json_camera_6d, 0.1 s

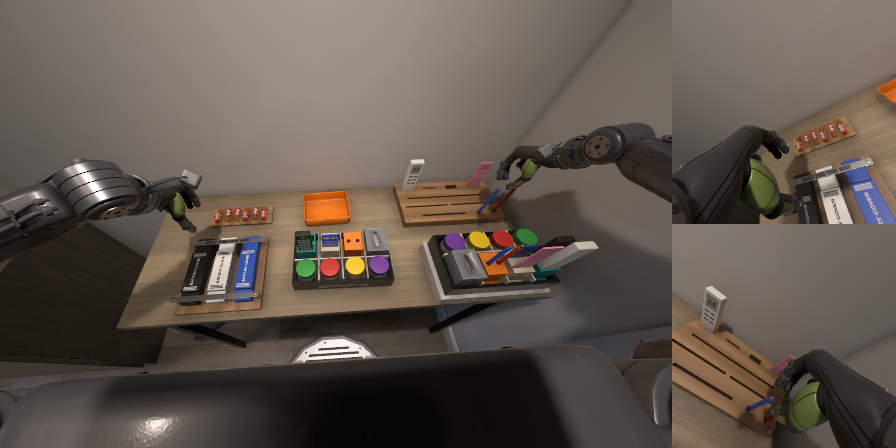R 473 -120 619, -2 56 83, -7 -83 55, 21, tips 15 29 124, 24 64 125, 6 65 125, -10 40 66, -21 39 60. L -335 -21 520, 0 56 83, 31 79 -54, 57, tips 15 -10 124, 24 -83 126, 7 -83 125, -10 -41 66, -22 -39 60. Base. Head -3 56. Camera 620, 0 -56 -83
{"right": {"position": [0.473, -0.120, 0.619], "rotation": [-0.997, 0.048, -0.056, -0.071, -0.830, 0.553], "gripper": 0.021, "thumb": [0.015, 0.029, 0.124], "index": [0.024, 0.064, 0.125], "middle": [0.006, 0.065, 0.125], "ring": [-0.010, 0.040, 0.066], "little": [-0.021, 0.039, 0.060]}, "left": {"position": [-0.335, -0.021, 0.520], "rotation": [0.951, -0.253, 0.178, 0.309, 0.786, -0.535], "gripper": 0.057, "thumb": [0.015, -0.010, 0.124], "index": [0.024, -0.083, 0.126], "middle": [0.007, -0.083, 0.125], "ring": [-0.010, -0.041, 0.066], "little": [-0.022, -0.039, 0.060]}, "base": [0.000, 0.000, 0.000], "head": [-0.060, 0.973]}

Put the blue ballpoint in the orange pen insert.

{"right": {"position": [0.473, -0.118, 0.622], "rotation": [-0.997, 0.051, -0.052, -0.071, -0.831, 0.552], "gripper": 0.021, "thumb": [0.015, 0.029, 0.124], "index": [0.024, 0.064, 0.125], "middle": [0.006, 0.065, 0.125], "ring": [-0.010, 0.041, 0.066], "little": [-0.021, 0.039, 0.060]}, "left": {"position": [-0.335, -0.021, 0.520], "rotation": [0.951, -0.253, 0.177, 0.309, 0.786, -0.535], "gripper": 0.057, "thumb": [0.015, -0.011, 0.124], "index": [0.024, -0.083, 0.126], "middle": [0.007, -0.083, 0.125], "ring": [-0.010, -0.041, 0.066], "little": [-0.021, -0.039, 0.060]}, "base": [0.000, 0.000, 0.000], "head": [-0.060, 0.971]}
